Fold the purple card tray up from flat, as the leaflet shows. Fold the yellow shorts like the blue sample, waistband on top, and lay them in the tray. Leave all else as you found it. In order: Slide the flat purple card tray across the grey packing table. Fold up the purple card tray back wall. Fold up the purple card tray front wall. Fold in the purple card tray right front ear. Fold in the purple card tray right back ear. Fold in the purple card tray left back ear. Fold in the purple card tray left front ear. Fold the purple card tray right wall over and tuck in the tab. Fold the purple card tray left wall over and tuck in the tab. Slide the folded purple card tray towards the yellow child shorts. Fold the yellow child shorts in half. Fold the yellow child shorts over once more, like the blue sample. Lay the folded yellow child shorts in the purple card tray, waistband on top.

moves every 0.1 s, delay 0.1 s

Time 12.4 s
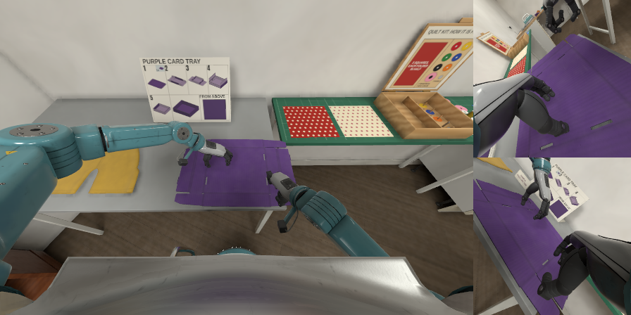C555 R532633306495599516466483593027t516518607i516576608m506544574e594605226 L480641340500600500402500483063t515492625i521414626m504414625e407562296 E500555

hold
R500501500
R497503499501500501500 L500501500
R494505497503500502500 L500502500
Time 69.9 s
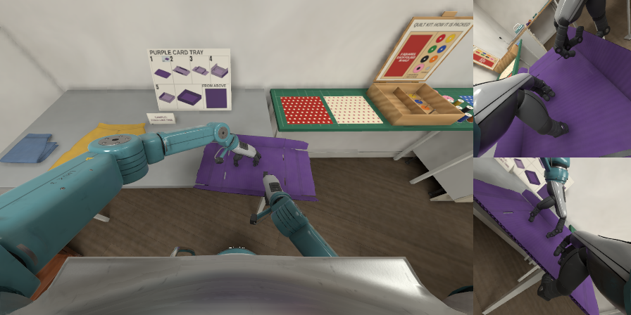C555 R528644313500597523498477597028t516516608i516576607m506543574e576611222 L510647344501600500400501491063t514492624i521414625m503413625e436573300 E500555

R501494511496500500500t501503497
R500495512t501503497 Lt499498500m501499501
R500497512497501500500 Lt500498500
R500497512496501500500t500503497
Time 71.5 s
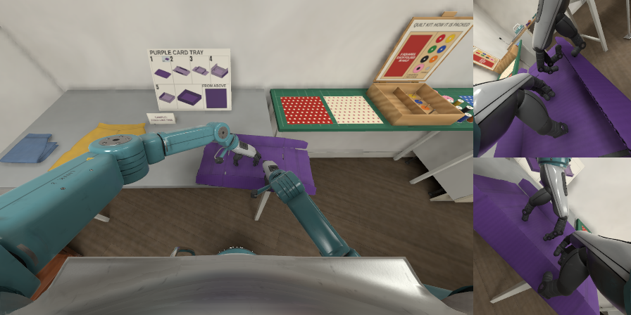C555 R529645325500600509498491600025t516519606i516576607m506543574e572612238 L510647344501600501400501492063t513492624i521414625m505413625e437573300 E500555

Lt505498501
R500503503 Lt506498501
R501504506500499500500 Lm499502500
R501505509 Li501500500
R501506509499499500500 L498510497
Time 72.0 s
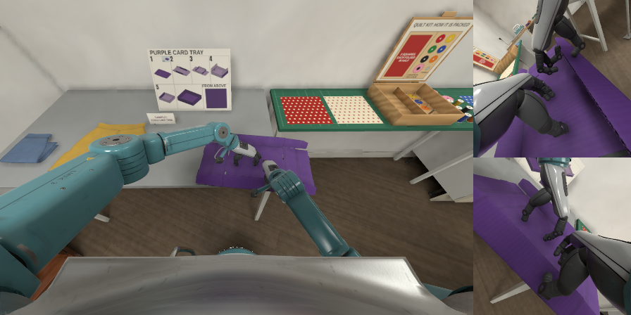C555 R529645326500600509497491600027t516518606i516576607m506543574e572612240 L510647344501600501400501492063t513492625i520414625m504414626e437573300 E500555

R501507507 Lt507498500
R501508506499500500500
R501509506 Lt508497500
R502509506 Lt508497500
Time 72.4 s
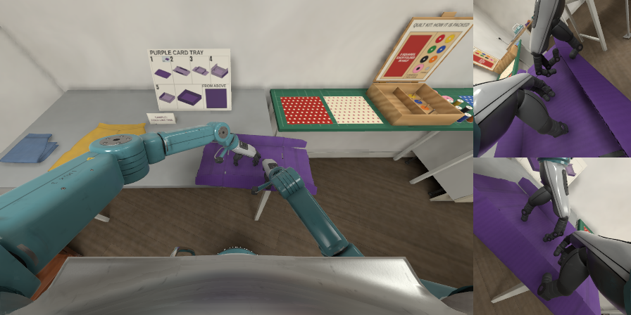C555 R529646328499600507496493600028t516517606i516576607m506543574e572612242 L510647345500600501400500492063t513493624i521414625m504414625e437573300 E500555

Lt508497500
Lt508497500
Rt501502499
R501507503 Li499500500
R501502500502500500500t501503499 Lm501501500
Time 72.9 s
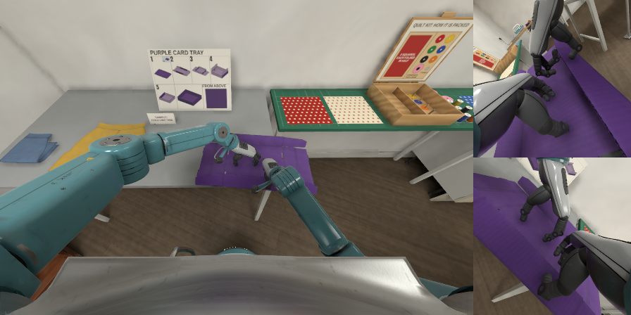C555 R529646328499600507496493600028t516517606i516576607m506543574e572612242 L510647345501600501400501492063t516492624i521414625m504414625e437573300 E500555

R500498496503500500500 Lm501500501
R499496493504500500500
R499495492504500500500e505500490 Lm501500501
R499496491503500500500e505500490
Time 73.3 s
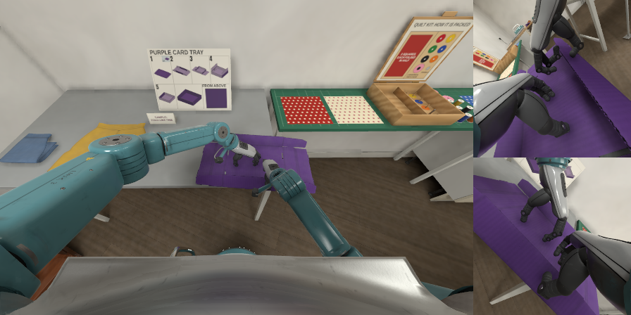C555 R529644325499600510496490599026t517519606i516576607m506543574e573612238 L510647344501600501400501492063t516493624i521414625m504415625e437573300 E500555

R499498491503500500500e504500488 Lt505497501i501500500
R499499490504501500500e503500486 Lm500499501
R499500489504501500500t501500500e503499485 Lt504497501
R499502489504500500500e502499485
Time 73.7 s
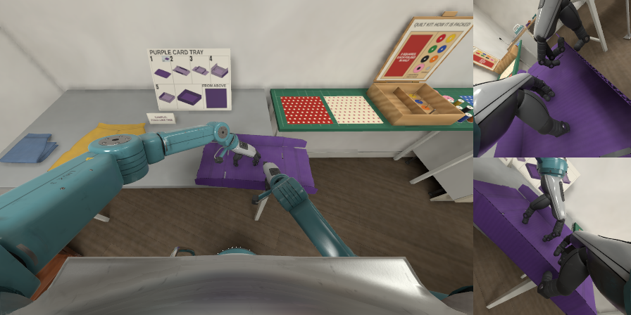C555 R528642321499599516496484599025t517519606i516576607m506543574e575612232 L510647344501600501400501492063t517493625i521414625m505415625e437572300 E500555

R499503490504500500500t501499501
R499504491503500500500t500499501 Lt503497500m500498500
R499505491503500500500t499499501
R500506491504500500500t498499500
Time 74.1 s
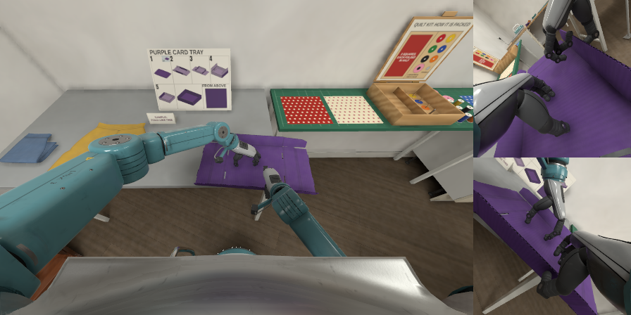C555 R528643317499598521497479598026t518519606i516576607m506543574e576611227 L510647344501600501400501492063t516493625i521414625m504415625e437572300 E500555

R500506493504500500500 Lt503497500
R499506494503500500500
R499505495502500500500 Lt502497500
R500505497502500501500 Lm500498501
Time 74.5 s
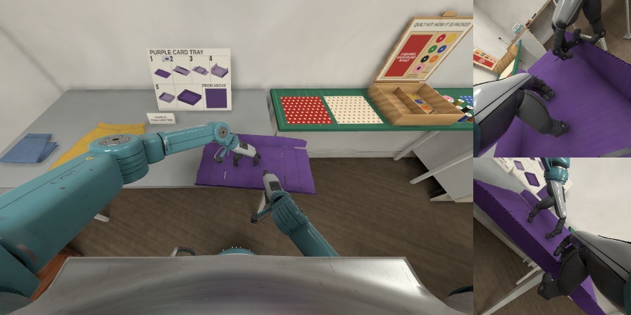C555 R528645314499597526496474597027t516518606i516576607m506543574e576611222 L510647344500600501400500492063t516492624i521414625m504415625e437572300 E500555

R500504498 Li499500500
R500503499501500500500
R500501500
hold
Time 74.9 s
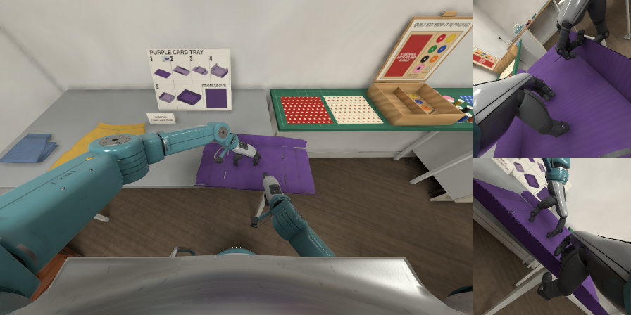C555 R528647313499596528497472596027t516518606i516576607m506543574e576610220 L510647344501600501400501492063t516492624i521414625m504415625e437573300 E500555

Lt502497501m500497501
Li501500500
Lt501497501
R503499502499500500500
R506497504499499500500
R508496504499499500500 Lt501498500
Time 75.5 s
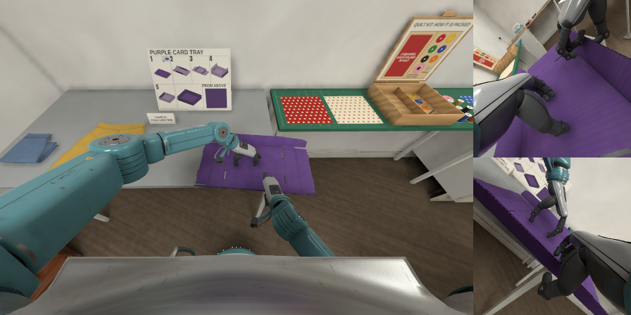C555 R528646313499596527496473596027t516518606i516576607m506543574e578610220 L510647344500600501400500492063t516492625i521414625m504414625e437572300 E500555

R509496504498499500500
R519498502498498500500
R531500500499497500500
R539502498500496500500 Lt501498500
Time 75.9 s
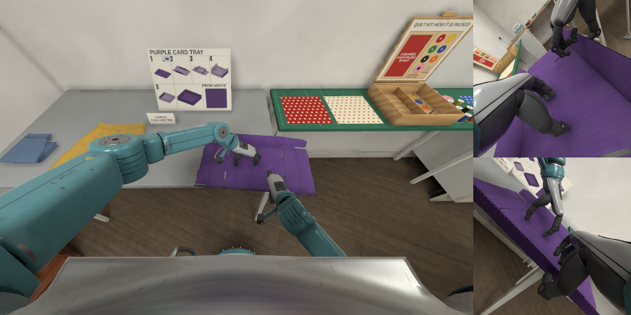C555 R533645314498597526494474596027t516518606i516576607m506543574e582609221 L510647344500600501400500492063t516492625i521414625m504414625e437572300 E500555

R540502497499496500500 Lm501496501
R540501498499496500500
R540501498499496500500e541473499
R540501498499496500500e540471499
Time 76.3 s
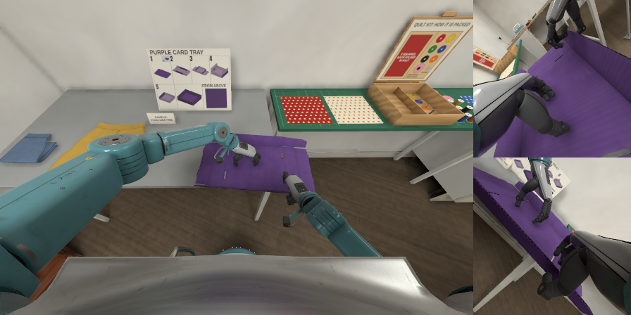C555 R550645313497597525489475596027t516518606i516576607m506543574e599601219 L510647344501600501400501491063t516492624i521414625m504414625e437572300 E500555

R539502498500496500500e535470499 Lt500498500
R527500502
R512498506500499500500
R501497511498495499500
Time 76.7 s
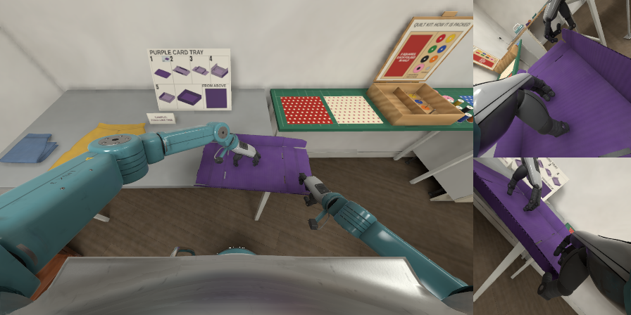C555 R564645312496597524484475595027t516518606i516576607m506543574e613590219 L510647344501600501400501491063t516492624i521414625m504414625e436573300 E500555

R498495514497489499500
R497493517497485499500
R495493517496483499500 Lt500498500
R493493517496483499500
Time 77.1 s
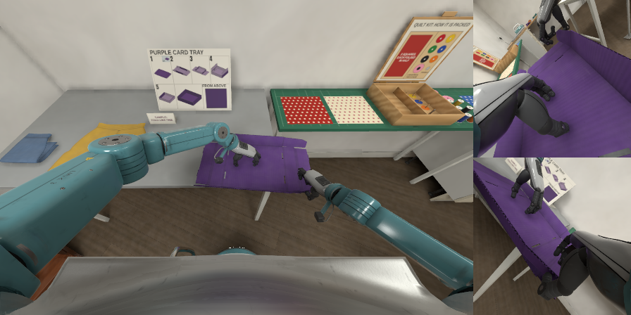C555 R564643317494598521471478593027t516518606i516576607m506543574e619585229 L510647344501600501400501491063t515492624i521414625m504414625e436573300 E500555

R491494517496483499500
R488494515496483499500t500501500 Lm501496500
R486494514497483499500
R485495513497484498500
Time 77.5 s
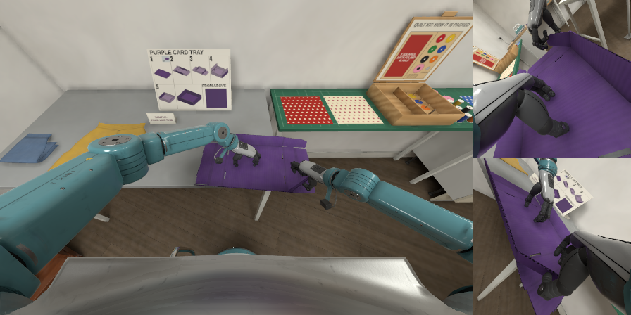C555 R560641323492599513448484584027t516517606i516576607m506543574e623578245 L510647344501600501400501491063t515492624i521414625m504414625e436573300 E500555

R483496511497485498500 Lm500497501
R481496509497485498500 Lt500498501
R480497507497486498500
R480498506498488498500 Lm499498501
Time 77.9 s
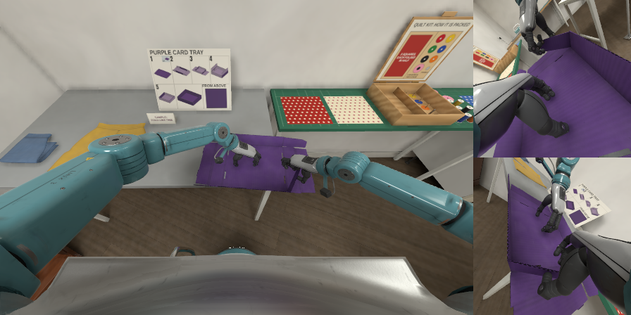C555 R552638328493599507428490568026t516518607i516576607m506543574e620577258 L510647344501600501400501491064t515493624i521414625m505413625e437573300 E500555

R480500504498489498500
R481501501499489499500
R481501500500489500500 Lm500498501
R482501499500491500500
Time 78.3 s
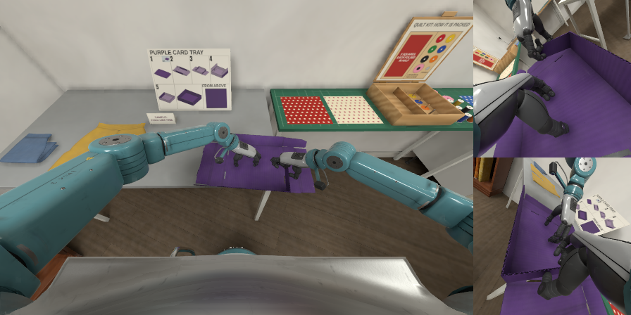C555 R545638329494600504418493557027t516518607i516576607m506544574e616578263 L510647344500600501400500492064t515493625i521414625m504413625e437573300 E500555

R483501497499492500500 Lt501497500
R486502496499492500500t502501499 Lm500498501
R489503496500492500500
R491503497500494500500
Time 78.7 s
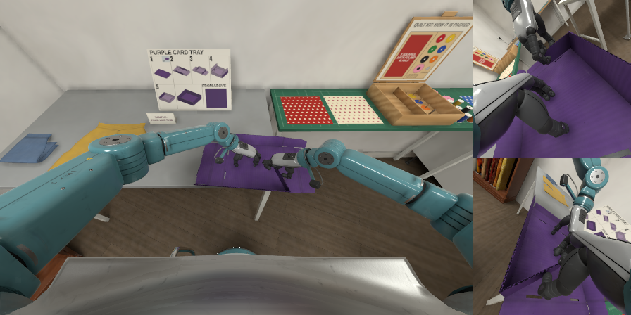C555 R538639327494600503411493546026t516518607i516576607m506544574e613580267 L510647344500600501400501492064t515493624i521414625m504413625e437573300 E500555

R492502498500496500500 Lm500499501
R495501499
hold
R500501500
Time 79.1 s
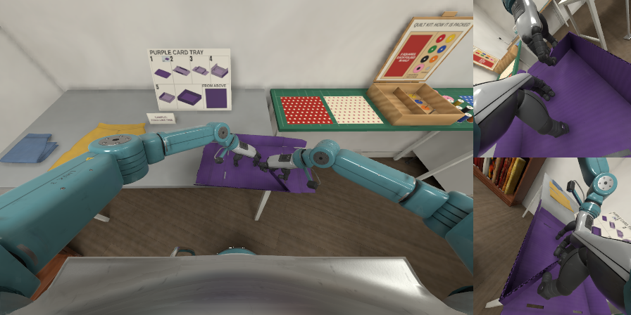C555 R535639326494600503408493540026t517518606i516576607m506544574e611581268 L510647344501600501400501492064t515493624i521414625m504413625e437573300 E500555

hold
Lt502496500
Lm500499501
Rt500499500
hold
R500501501
Lm499500500
R500501501
hold
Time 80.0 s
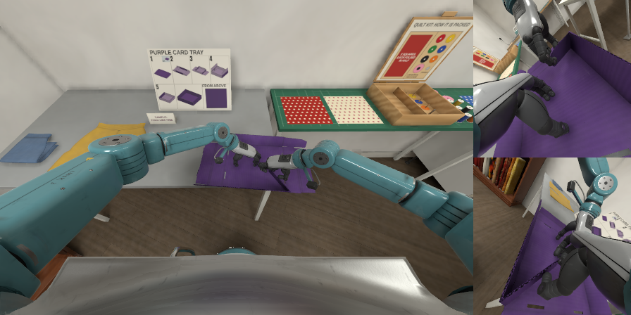C555 R535639326494600503408493540027t516518606i516576607m506544574e611581268 L510647344501600501400501492064t515493624i521414625m504413625e437573300 E500555

R502500502500501500500 Lm500500501
R507499504500503500500 Lt502495501
R513499506500507500500
R519498507500511500500 Lm500501501
R522498507500513500500
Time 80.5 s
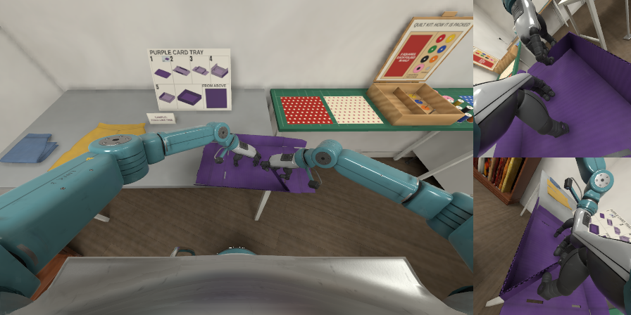C555 R537639327494600503411493544027t517518606i516576607m506544574e612580267 L510647344501600501400501492064t515493624i521414625m504413625e437573300 E500555

R524500504500514500500
R524501502500514501500 Lt503495500
R523502499501513502500
R520502497502512502500
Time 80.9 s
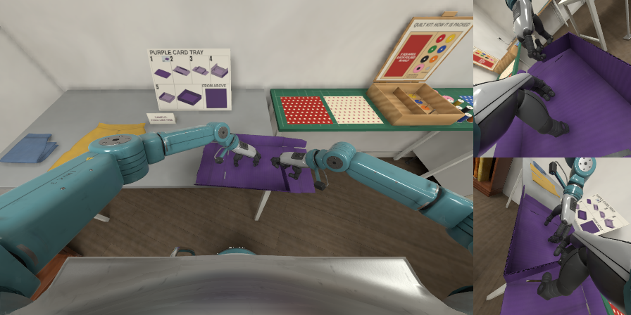C555 R547638329494600504421493561027t517518606i516576607m506544574e617578262 L510647344501600501400501492064t515493625i521414625m504414625e437573300 E500555

R517503495502510502500
R513499496502507502500 Lm500501500
R509491498501504501500
R506483500
